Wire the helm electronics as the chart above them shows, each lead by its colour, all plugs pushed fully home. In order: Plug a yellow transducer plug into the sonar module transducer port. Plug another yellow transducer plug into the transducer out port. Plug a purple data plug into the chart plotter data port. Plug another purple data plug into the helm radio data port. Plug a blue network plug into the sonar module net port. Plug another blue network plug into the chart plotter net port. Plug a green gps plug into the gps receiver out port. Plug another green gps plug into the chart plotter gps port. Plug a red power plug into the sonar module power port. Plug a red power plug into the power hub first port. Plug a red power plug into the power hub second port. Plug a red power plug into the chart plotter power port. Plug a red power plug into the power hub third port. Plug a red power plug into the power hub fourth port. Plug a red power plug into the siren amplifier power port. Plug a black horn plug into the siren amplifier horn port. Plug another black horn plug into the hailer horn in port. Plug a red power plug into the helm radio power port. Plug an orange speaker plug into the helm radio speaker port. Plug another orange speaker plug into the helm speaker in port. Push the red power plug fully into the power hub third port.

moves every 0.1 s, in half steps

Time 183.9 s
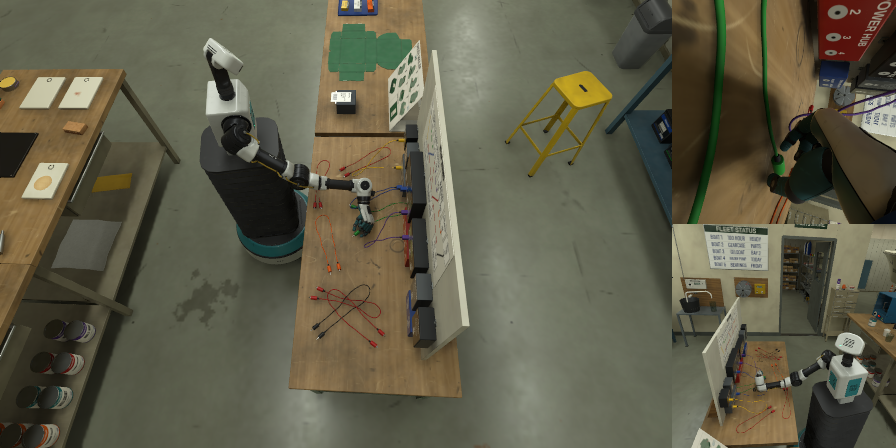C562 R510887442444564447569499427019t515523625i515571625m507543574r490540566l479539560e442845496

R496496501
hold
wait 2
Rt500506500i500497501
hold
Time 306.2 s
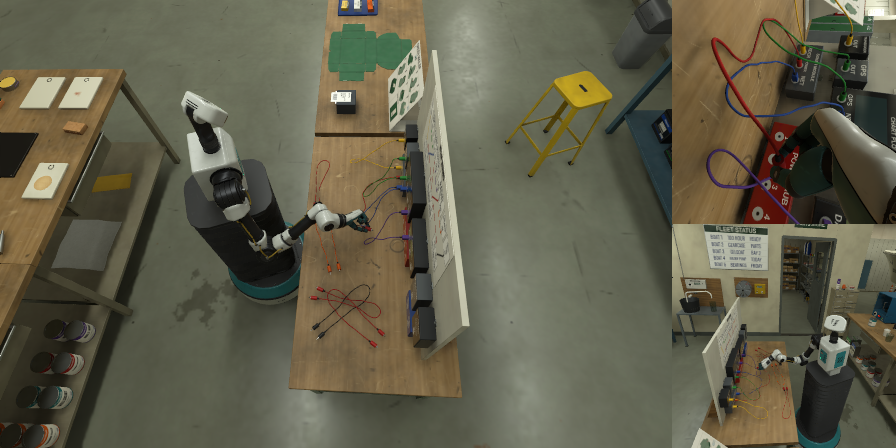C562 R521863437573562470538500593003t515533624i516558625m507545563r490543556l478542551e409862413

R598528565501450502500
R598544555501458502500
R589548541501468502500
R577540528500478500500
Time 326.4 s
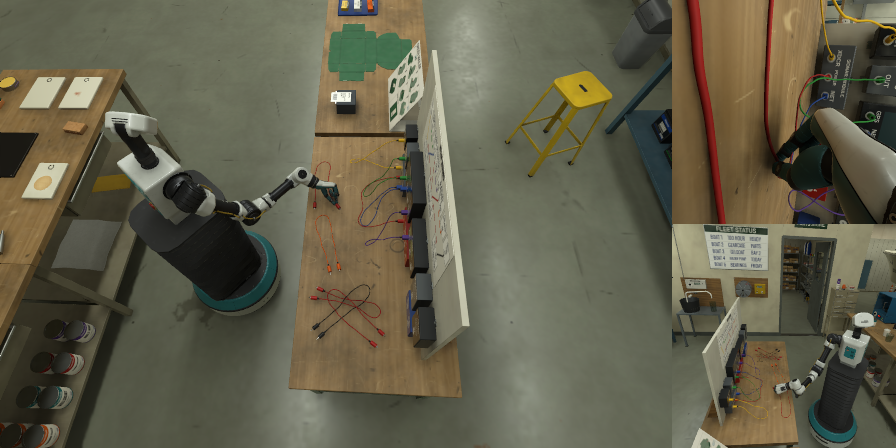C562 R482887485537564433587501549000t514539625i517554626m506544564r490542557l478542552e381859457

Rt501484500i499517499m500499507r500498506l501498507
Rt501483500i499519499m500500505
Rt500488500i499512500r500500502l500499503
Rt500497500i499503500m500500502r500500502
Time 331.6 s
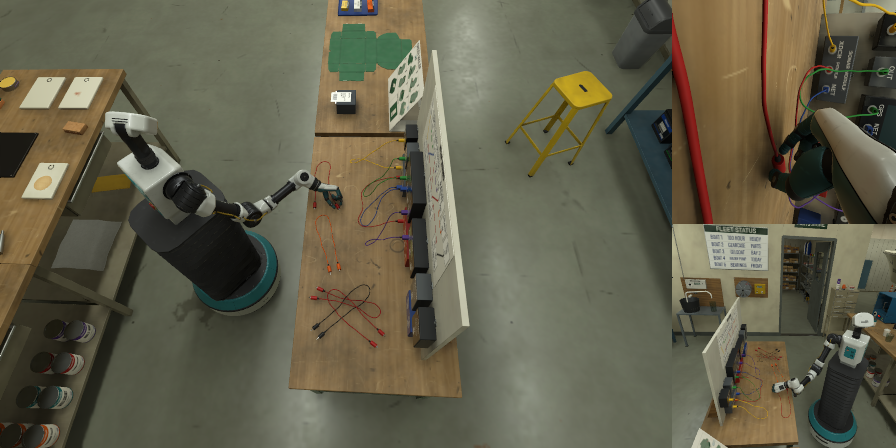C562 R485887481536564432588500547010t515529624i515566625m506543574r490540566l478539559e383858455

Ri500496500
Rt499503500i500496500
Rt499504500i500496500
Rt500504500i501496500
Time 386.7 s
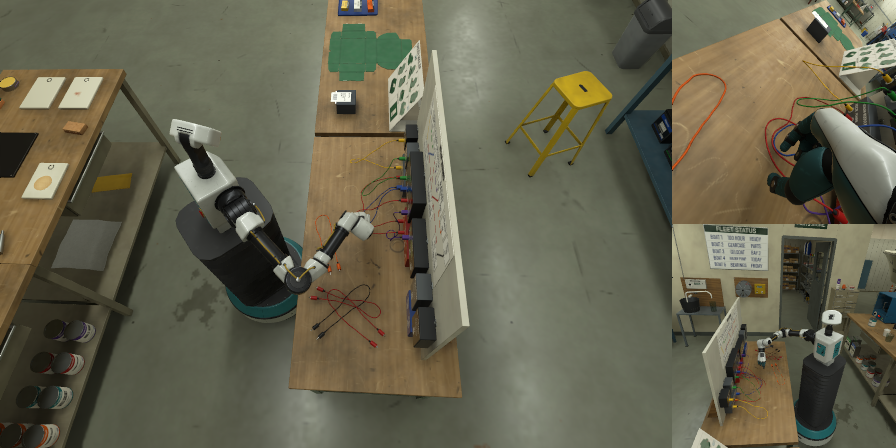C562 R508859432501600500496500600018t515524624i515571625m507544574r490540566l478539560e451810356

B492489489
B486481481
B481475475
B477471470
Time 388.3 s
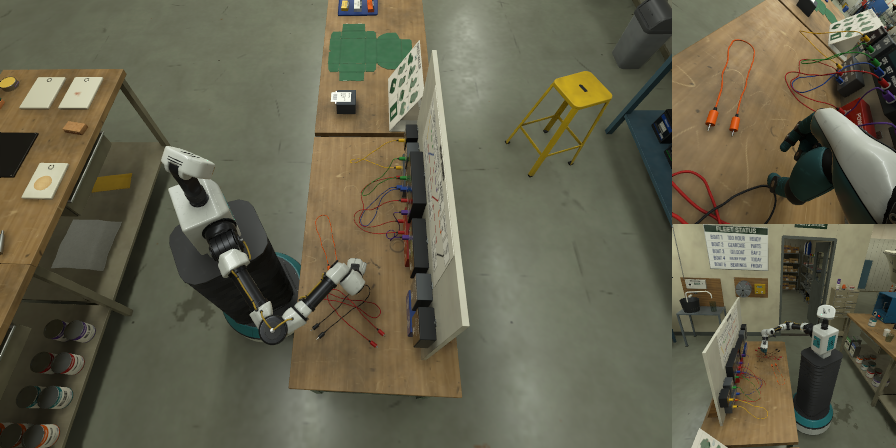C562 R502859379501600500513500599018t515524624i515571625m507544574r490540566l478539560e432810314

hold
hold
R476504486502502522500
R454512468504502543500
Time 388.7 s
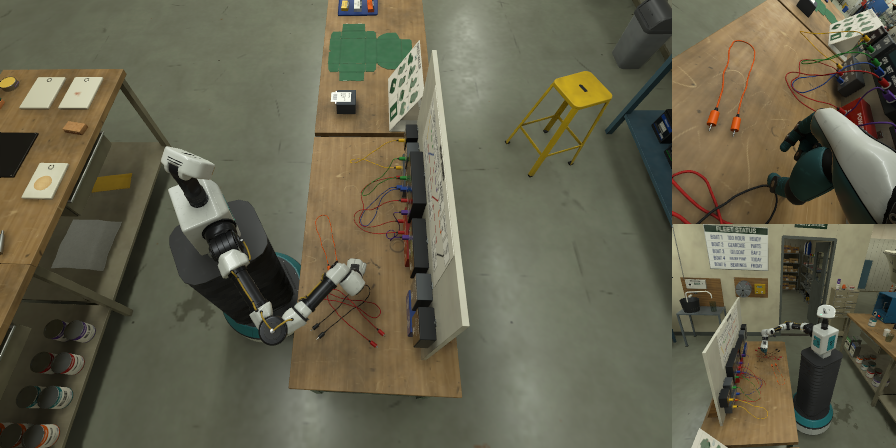C562 R500860378497600500513500599018t515524624i515571625m507544574r490540566l478539560e432809313

R434518450508504561500
R425520445508502568500
R420520441511504571500
R419522444512504570500
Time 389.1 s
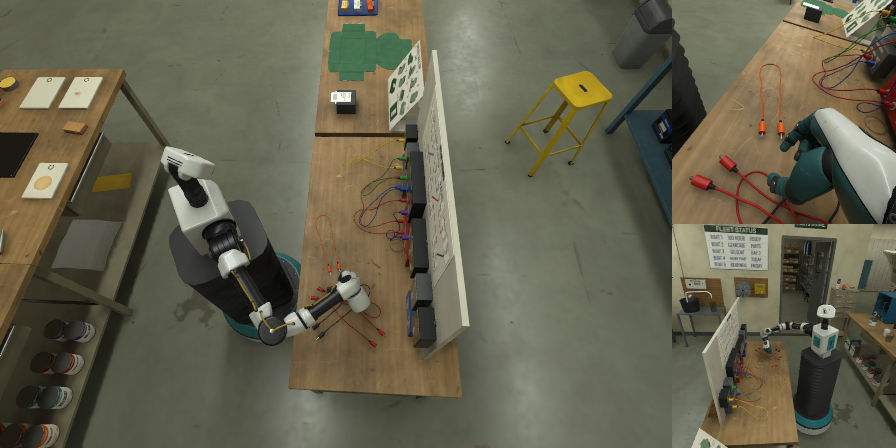C562 R487864369460592505515501599018t515524624i515571625m507544574r490540566l478539560e432809313

R431516453509504557500
R450512466507502541500
R472504481502500522500
hold
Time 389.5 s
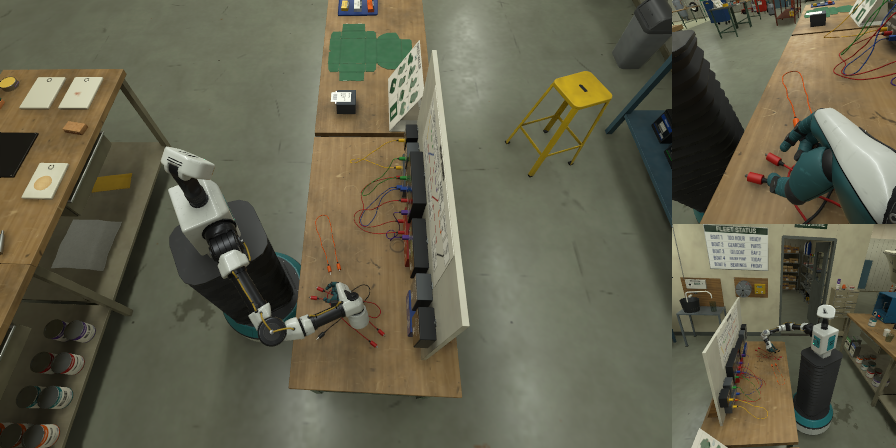C562 R474867360431571512518500598018t515524624i515571625m507544574r490540566l478539560e430813313

hold
hold
R481512505500498500500
R462528507498496501500
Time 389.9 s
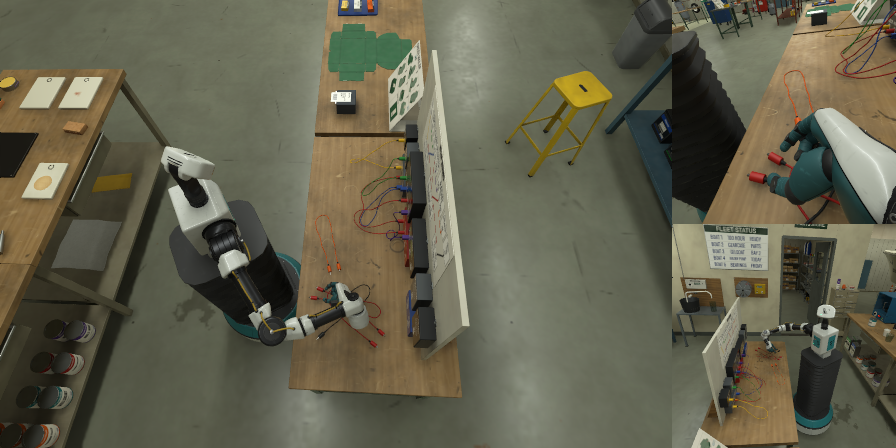C562 R474867360431571512517500598018t515524624i515571625m507544574r490540566l478539560e430813313

R446542510498494501500
R445544511498492501500
R452542510498494501500
R465538508497496500500
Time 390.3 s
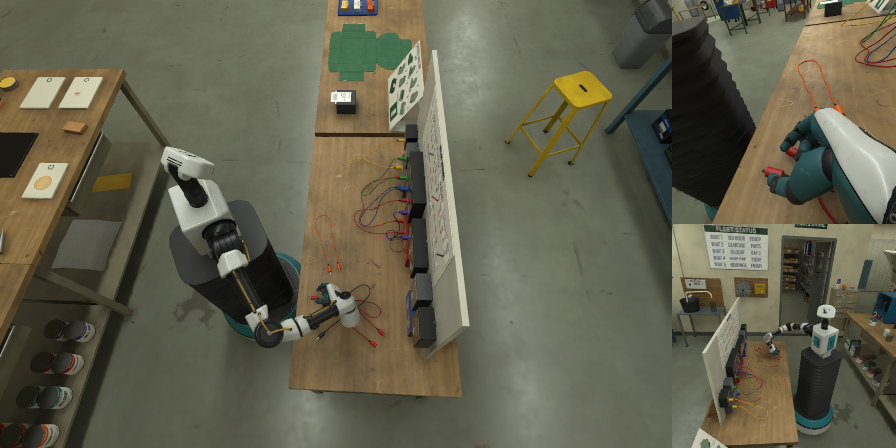C562 R463876362429570508512502599018t515524624i515571625m507544574r490540566l478539560e426813312

R483534504
R491530502
R498526501
R498524501
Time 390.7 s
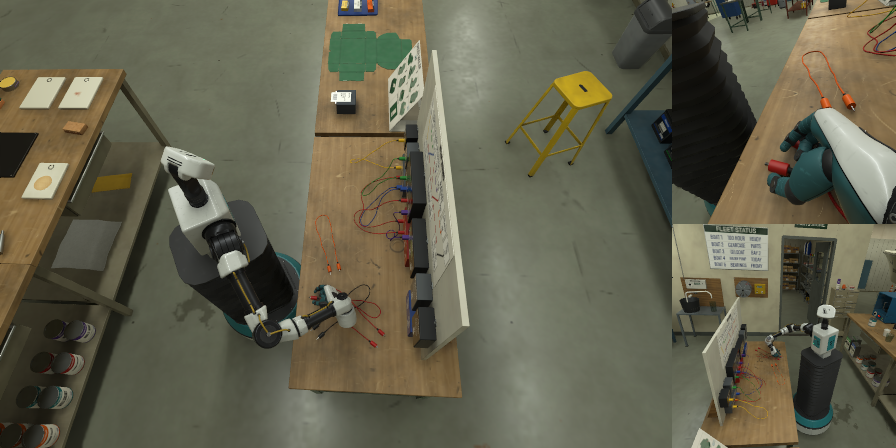C562 R460882362429570507512502599018t515524624i515571625m506544574r490540566l478539560e424819313

R498518501
R500512503
hold
R498500501
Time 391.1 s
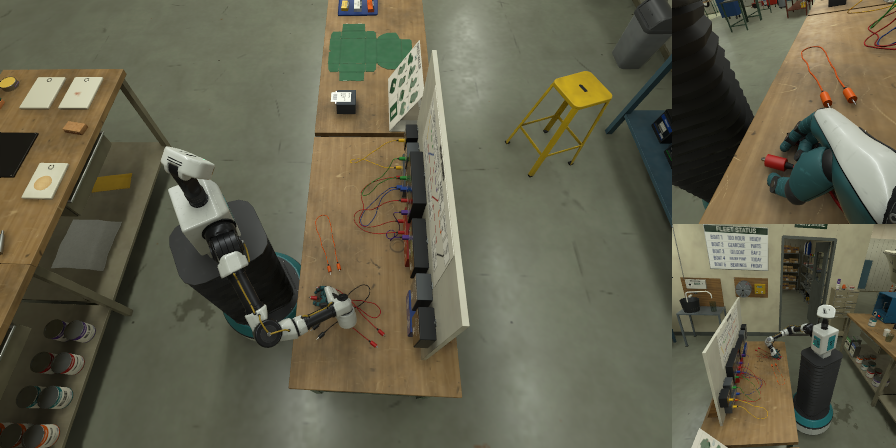C562 R460886363429570507512502599018t515524624i515571625m507544574r490540566l478539560e423824315

hold
hold
Ri500498500
Rt500504500i500495500
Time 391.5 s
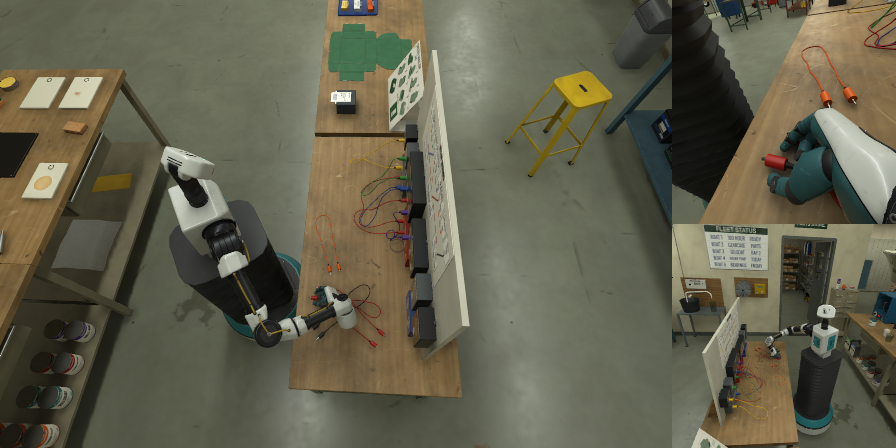C562 R460887362429570507512502599018t515524624i515571625m507544574r490540566l478539560e423824315

Ri500495500
Ri500494500
Rt500503500i500494500
Rt500503500i501494500
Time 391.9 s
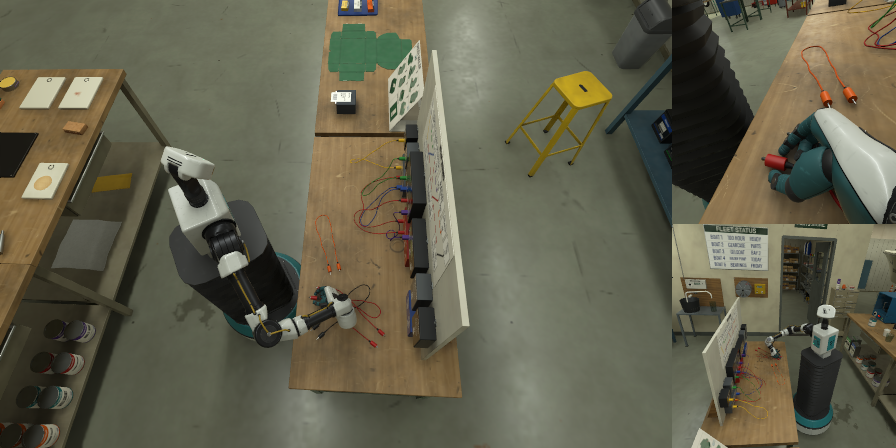C562 R460887362429570507512502599011t515528624i515564626m507544574r490540566l478539560e423824315

Rt500503500i501494500
Rt500504500i501494500
Ri501494500
Rt500507498i501491497
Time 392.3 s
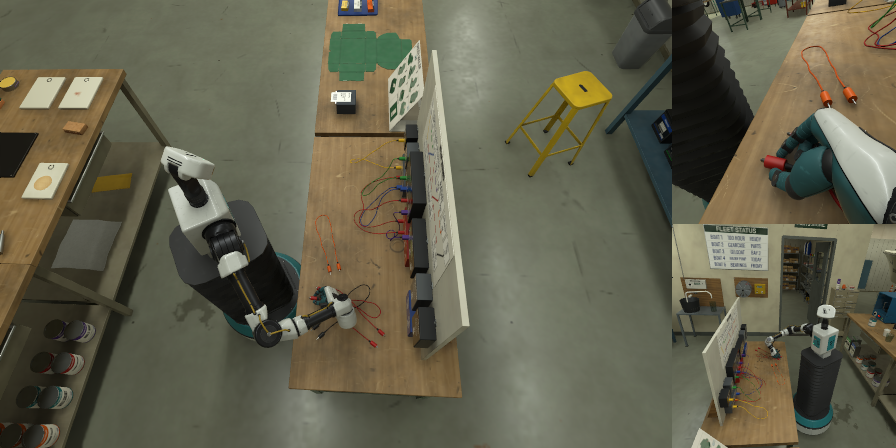C562 R460887362429570507512502599006t515530624i516559626m506544574r490540566l478539560e423824315

Rt502521493i504477490m500500498r500500498l500500498
Rt504534486i507466482m500500497r500500497l501500497
Rt504537483i507465480m500500497
Rm500500497r500500497l501501497
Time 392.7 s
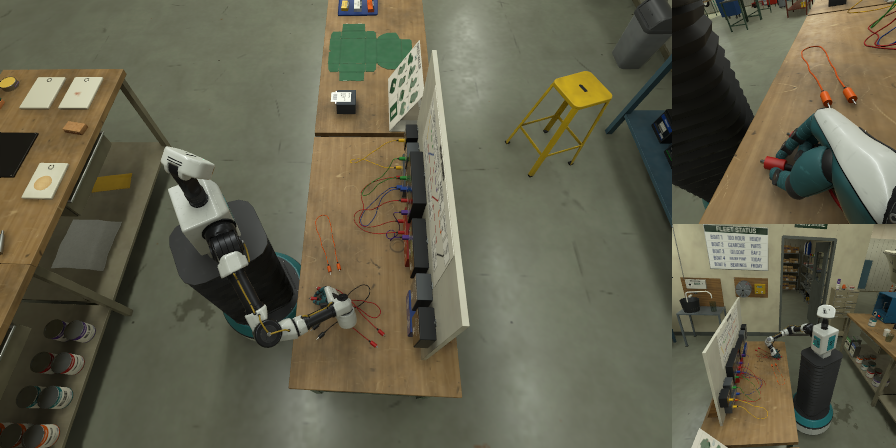C562 R460887362429570507512502599003t515531624i516556625m507544572r490540564l479539557e423824315

Rm500500497r500500497
Rt505536483i507466480m500500497l500500498
Rm500500497r500500497l500500498
hold
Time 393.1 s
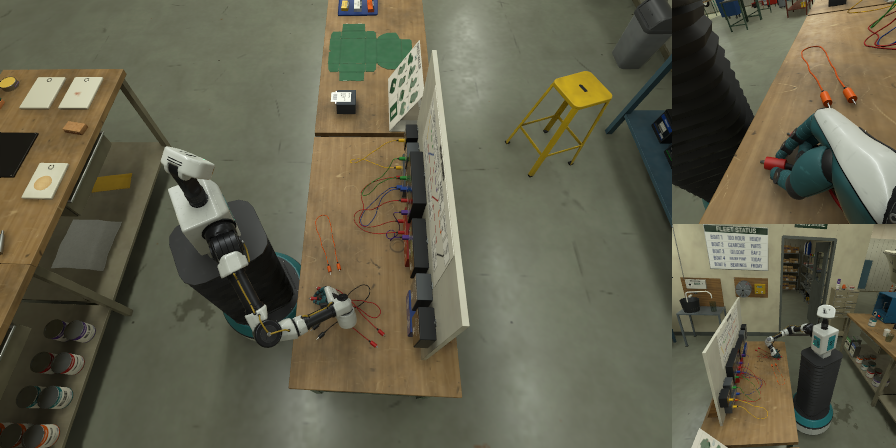C562 R460886362429570507512502599003t514532624i516556625m507544568r491540560l479540554e423823315

R498494501m500500497r500501497l500501498
R498482501
R498468501
R504456502497502500500m500501498r499501499l500501498
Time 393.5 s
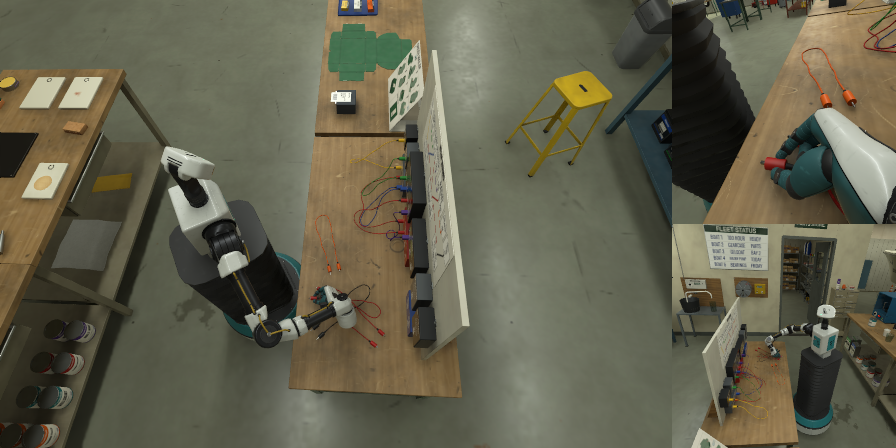C562 R460884362429570507512502599003t513532624i516556625m507544565r491541557l479541552e424820313

R513446500491506502500
R532438498478514505500
R547434495465522508500m500500499r500501499
R562430494455528508500
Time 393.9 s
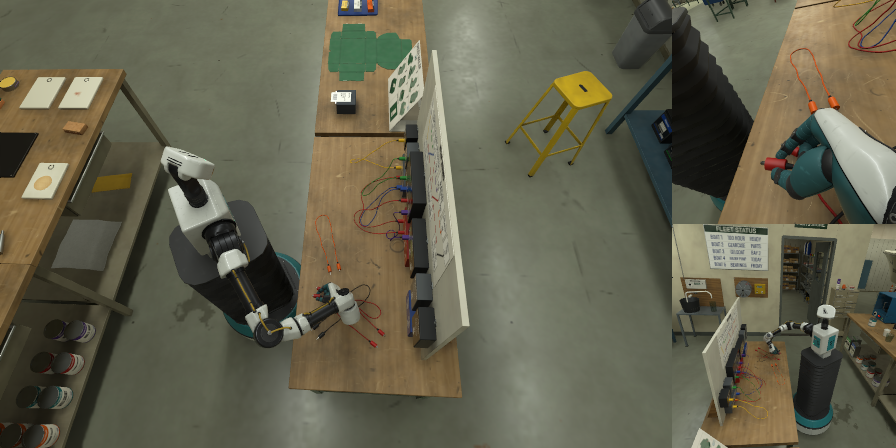C562 R466873362428569503520516597003t513532624i516556625m507545564r490542557l478542551e428809311

R563428493451534506500
R561428490453536502500
R554432490456536499500
R539446492466528499500
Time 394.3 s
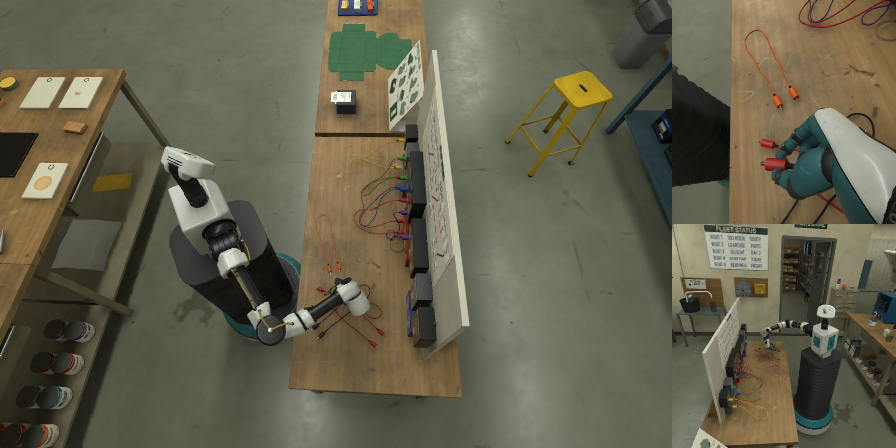C562 R479859359426568499541546579003t512532624i516556625m507545563r490542556l478542551e432802311

R525464496476520499500
R510480497
hold
Rt509536483r500501500
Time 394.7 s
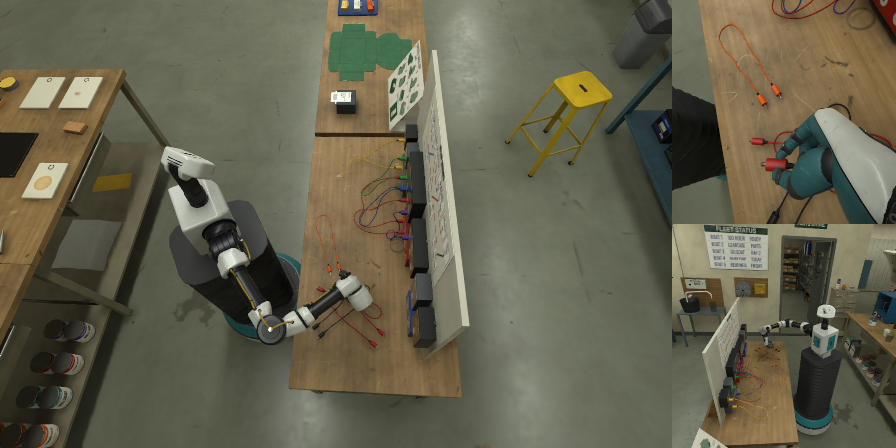C562 R482854358426568498547554570003t512532624i516556625m507545563r490542556l478542551e433802312

hold
hold
hold
hold
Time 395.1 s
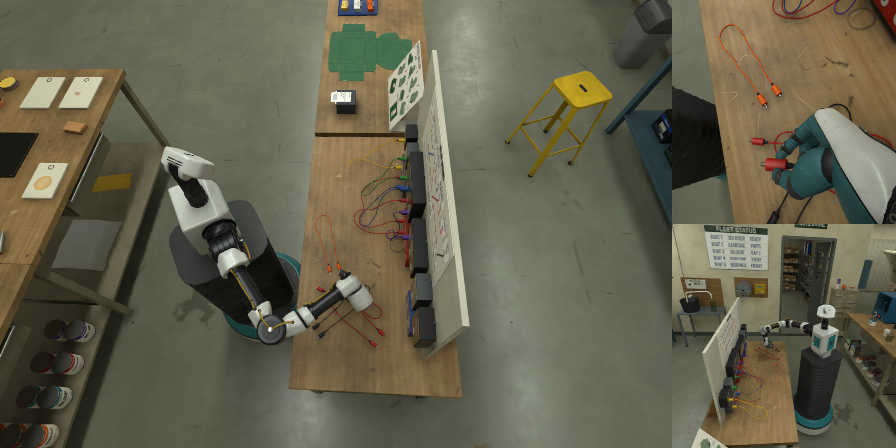C562 R482854358426568498547553570003t512532624i516556625m507545563r490543556l478542551e433802312

R497498503
hold
hold
Rt510536483
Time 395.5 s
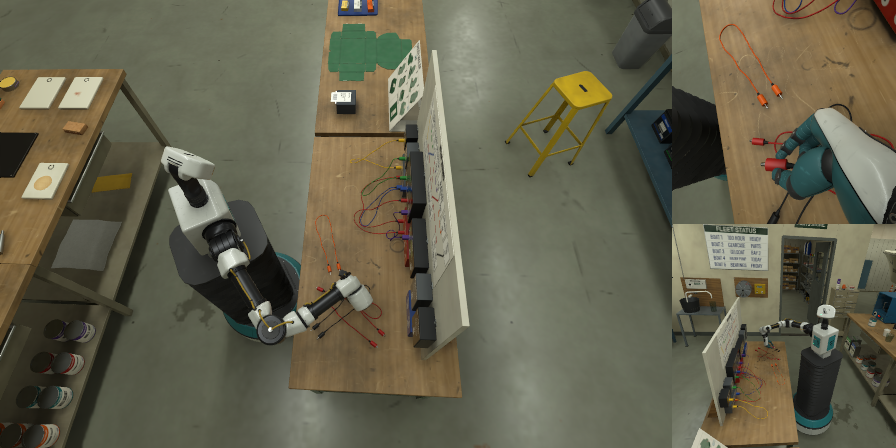C562 R482855358426568498547553570003t512532624i516556625m507545563r490543556l478542551e433802312

B499500501
B494498505
B487494513
B478490521
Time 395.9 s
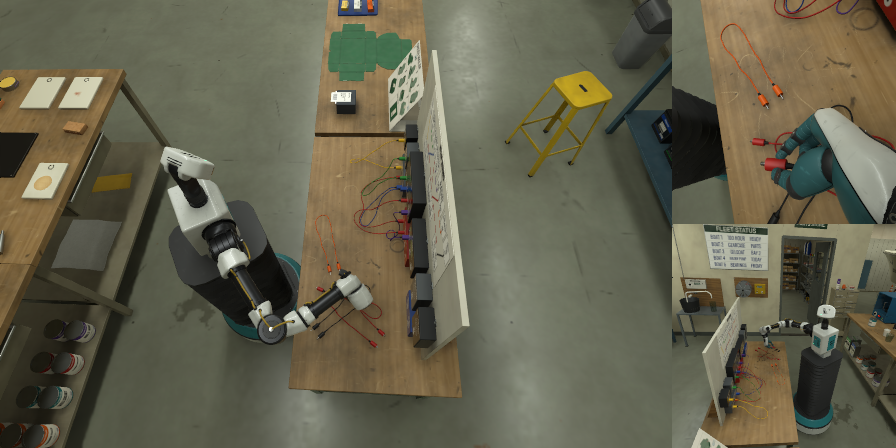C562 R482855359426567497546554571003t513532624i516556625m507545563r490543556l478542551e433802311

B470486529
B463483535
B458480540
B454478544
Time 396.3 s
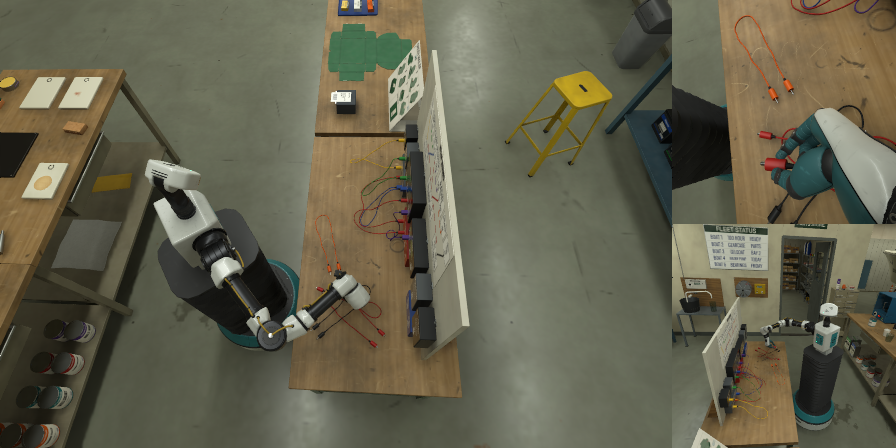C562 R477855357427568490539553575003t513532624i516556625m507545563r490543556l478542551e433801306

B452477546
B453477546
B454477545
B457479542
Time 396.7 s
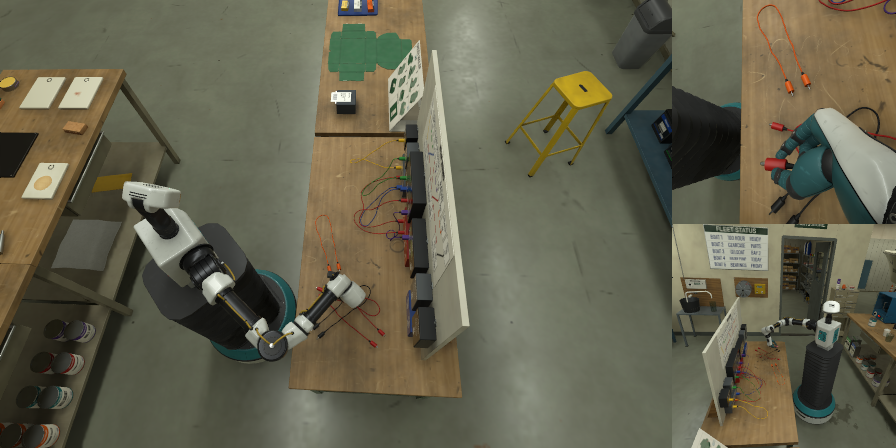C562 R471855355429568481529553579003t513532624i516556625m507545563r490543556l478542551e435802298

B462482537
R498496504 B468485531
B476489524
Rt510536483i507466481 B484493516
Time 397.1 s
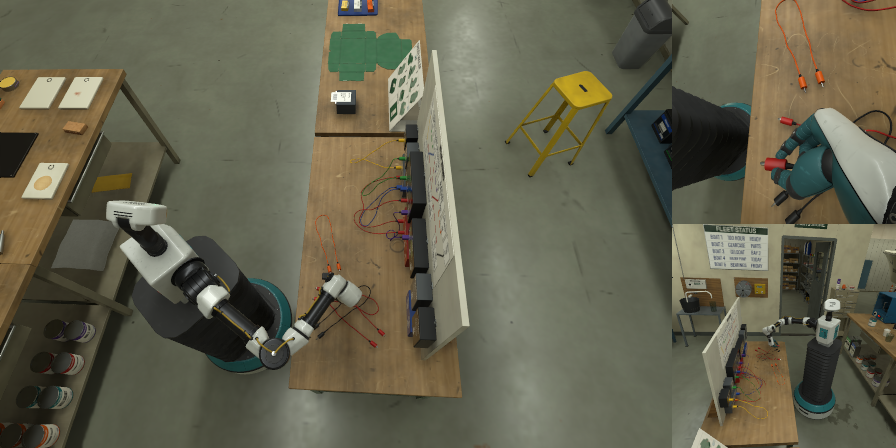C562 R468854353431568474522553582003t513532624i516556625m507545563r490543556l478542551e437801293

hold
hold
hold
hold
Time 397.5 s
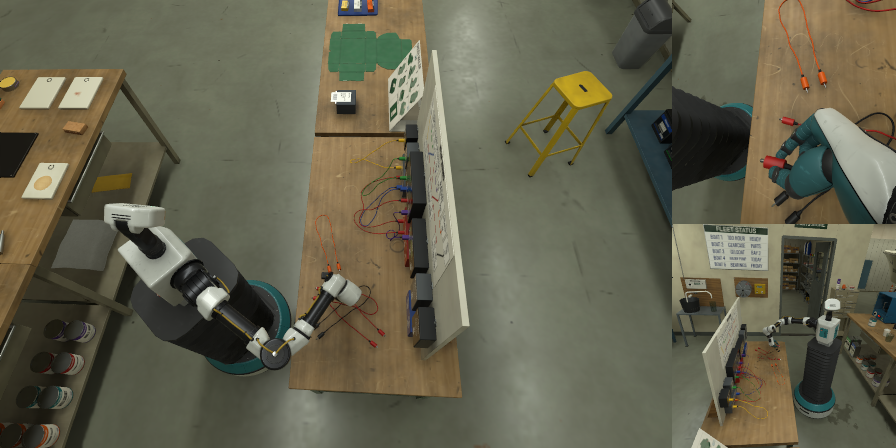C562 R467854354431568473521553582003t517532624i516556626m507545563r490543556l478542551e437802293

hold
hold
Rt503535484i508465480
hold
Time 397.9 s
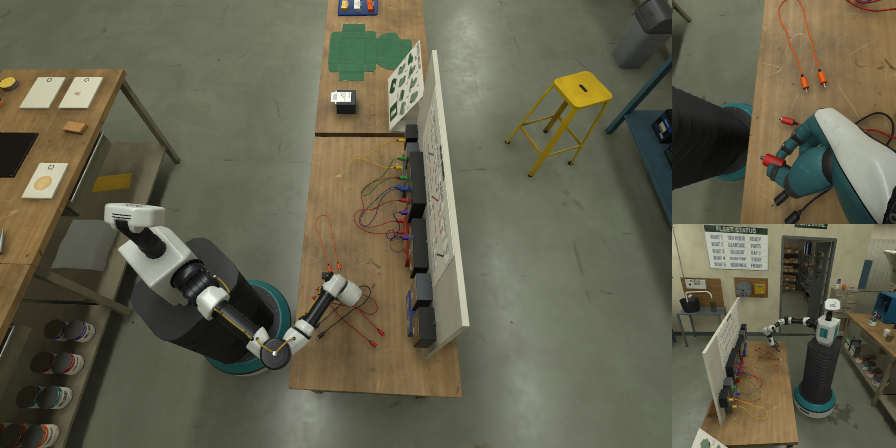C562 R467855353431568473521553582003t520533624i516556626m507545563r490543556l478542551e437801293

Rt500534484i508465479
hold
hold
hold
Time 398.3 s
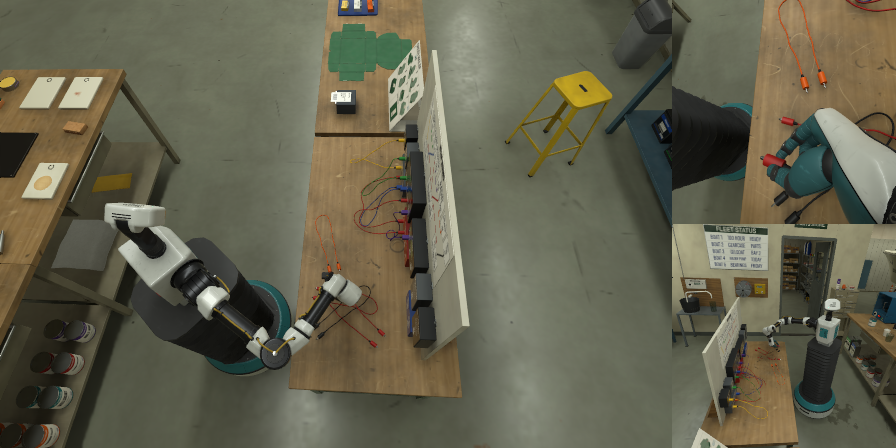C562 R467855353431568473521553582003t520533624i516556626m507545563r490543556l478542551e437801293

R500498503499502498500t499534484i508464479
R508508517492516493500
R519518533487534487500t497527489i506470484m500500499r499500499
R526526546485548481500t496519494i504477490m500501498r499501499l500501499
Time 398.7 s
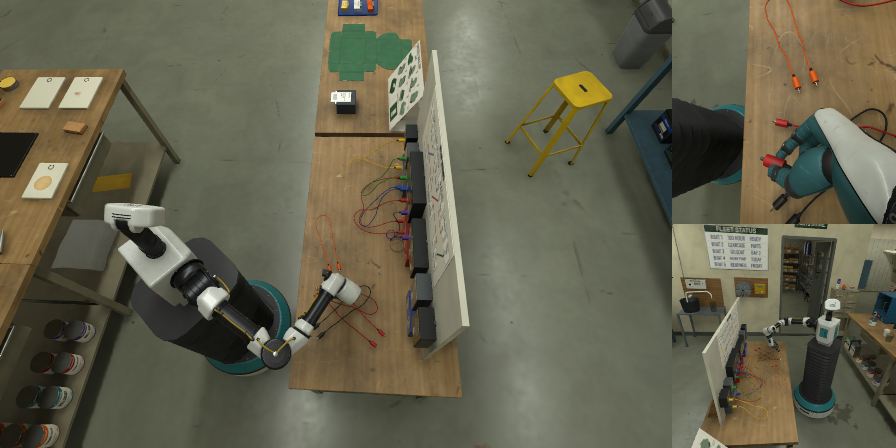C562 R469857356431569478531556577003t518533624i516556626m507545563r490543556l478542551e437805294

R529530549482556478500t497517494i504479491m500500499
R527530550484558474500t500522492i504476489
R526528548486560473500t504526490i504473487l500499501
R524524542489560470500t505530488i506470484m500500501r500499500
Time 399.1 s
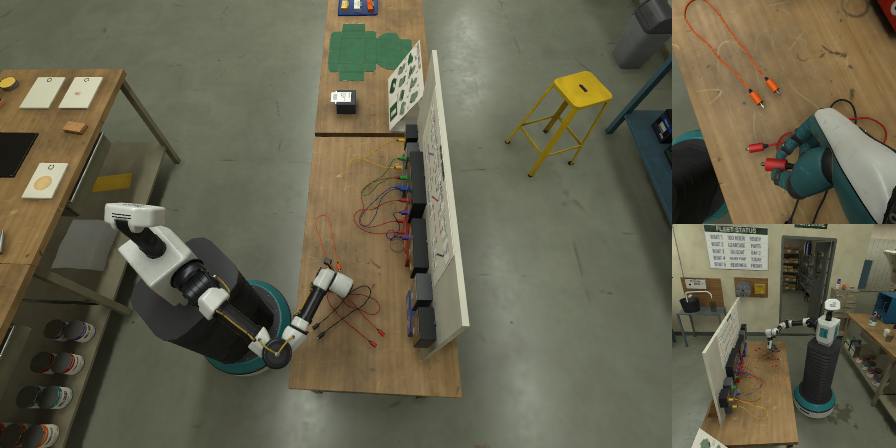C562 R476863367438579496566555551004t512531624i516556626m507545562r489544555l478542550e435814296

R520524538493558469500t506533486i506468482
R518522532499558467500t507536483i507465479
R514522530505558468500
R512518524511558468500
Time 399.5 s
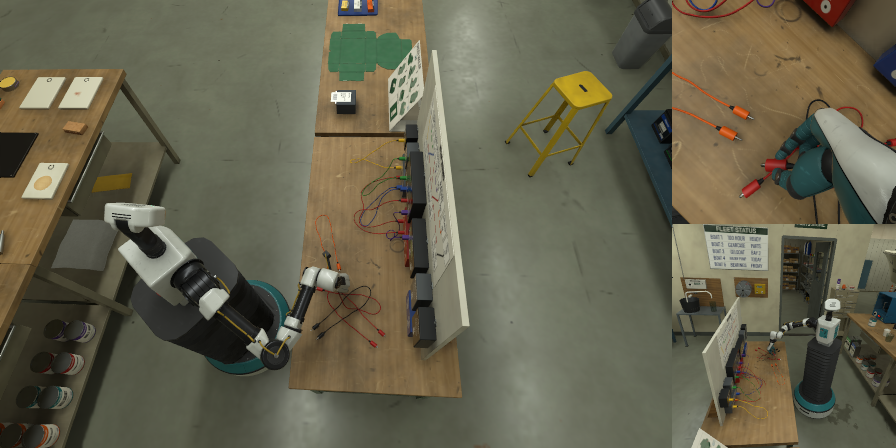C562 R481869374458590516590539518003t512532624i517555626m507545563r490543556l477542551e430823296

R509516521515556468500
R507514515518554468500
R503514513522554467500
R502512509526554469500
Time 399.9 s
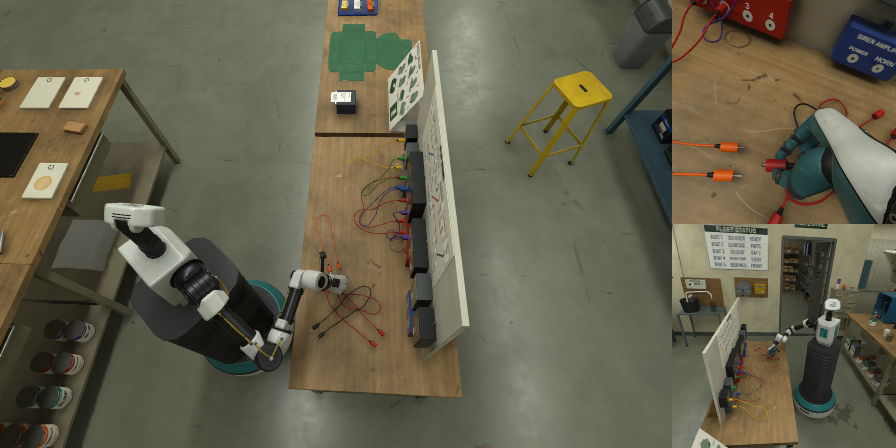C562 R484872378484592535597521489003t512532624i517555626m507545563r490543556l477542551e420837297

R501512507529552469500
R500512503529550469500t509535484
R498512504529550469500
R497514503529544472500
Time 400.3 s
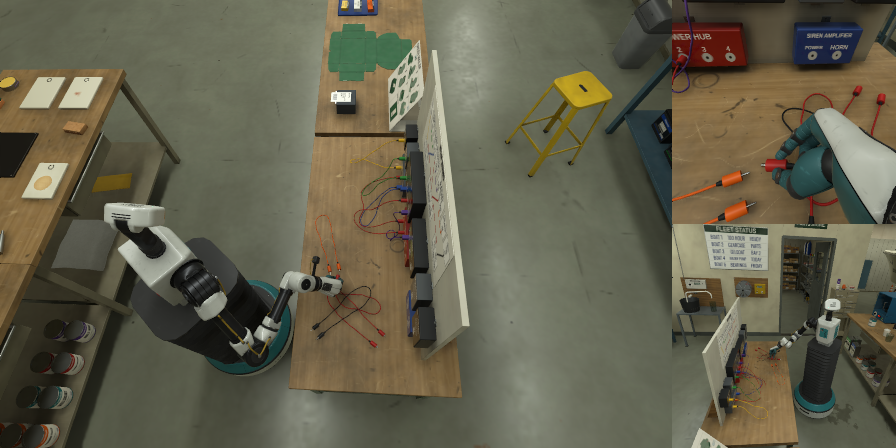C562 R485874379523582553589505454003t512532624i517555625m507545563r490543556l477542551e402854305

R498518504525538477500
R498526501516524485500t508532485i506469482
R500532503508512491500t508529488i505472485
R500538500t508521493i504479491m500500499r500501499l501501499
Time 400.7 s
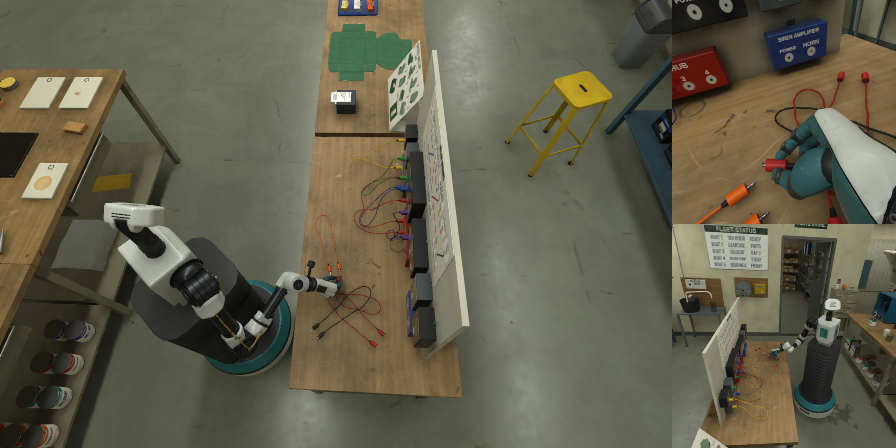C562 R486879380542571557579502439003t512532624i517555625m507545563r490543556l477542551e390862313

R500536500t507517495i502483493
R498530501l501500500
R498518501t503517495
R498508501
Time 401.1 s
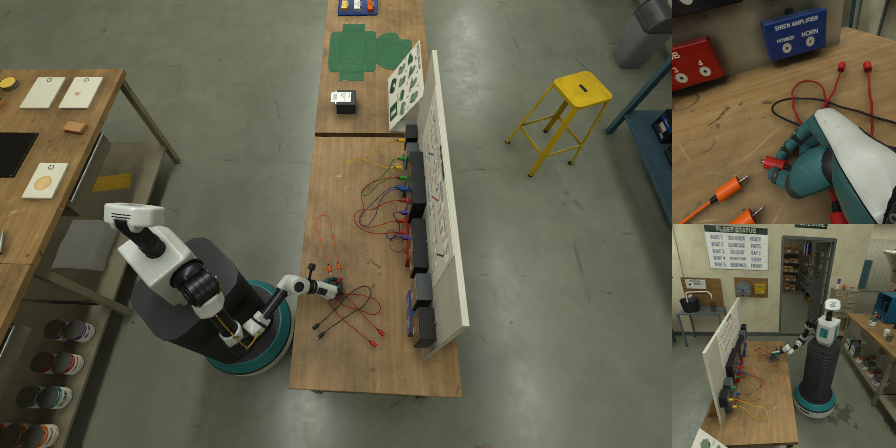C562 R486886380543570557579502439004t517531625i516556626m507545562r490544555l478542550e387863314

hold
hold
Rt500518494m500500501r500500501
hold
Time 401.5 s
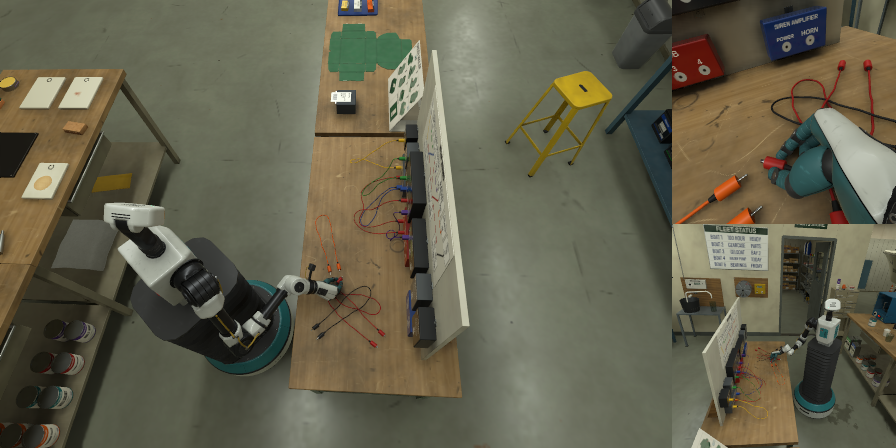C562 R486886380543570557579502439004t516531625i516556626m507545562r490544555l478542550e387863314

hold
hold
R501498502
hold
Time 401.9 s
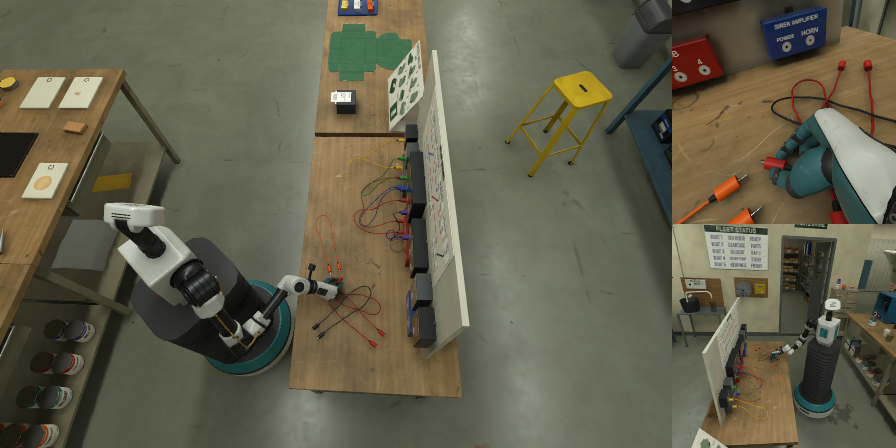C562 R486886380543570557579502439004t516531625i516556626m507545563r490544556l478542550e387863314

hold
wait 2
Rt501511496i502491496m500500502r500498502l500499501
R498496501t500500499i500505499m500499507r500499503l501498505
Rt499493500i499513500r500497508l501497506
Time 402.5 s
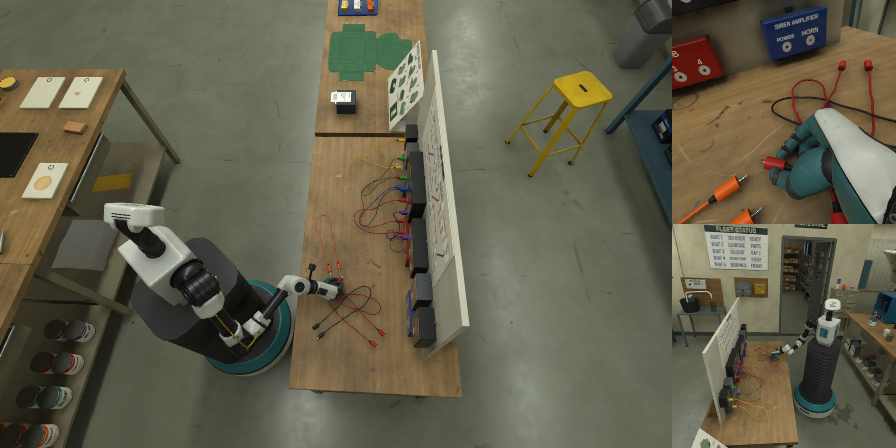C562 R486886380543570557579502439005t516531624i516558625m507545565r490542558l478541552e387863314

Rt499492501i499514500r500498507l501499507
Rt500492500i499511500m499500502
Rt500497500i500504500m499500502r500500502
Rr500500502l500500501
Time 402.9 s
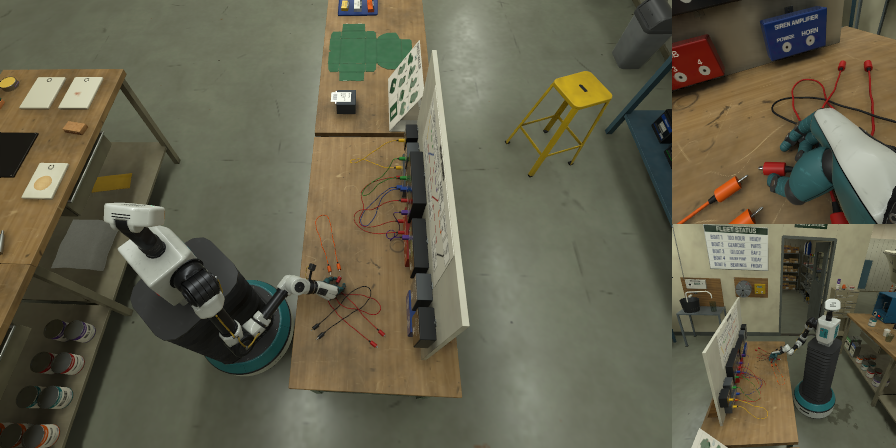C562 R486886380543570557579502439019t515523624i515571625m506544570r490540565l479539559e387863314

Ri500499500m500500502
Rm500500502
Rm500500502
Rm500500502
hold
hold
Rm500500501
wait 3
